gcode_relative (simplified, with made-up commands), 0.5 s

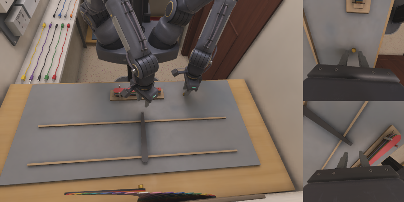R 475 5 922, 0 0 -100, -74 -67 0, 35. L 390 228 870, 0 0 -100, -100 5 0, 30. Base. Camera 857 -36 1552, -52 10 -85, 8 99 7

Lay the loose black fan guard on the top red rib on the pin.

T1 G91 G1 X67.3 Y-2.0 Z-1.9 A-0.1 B0.0 C30.9 S35.2
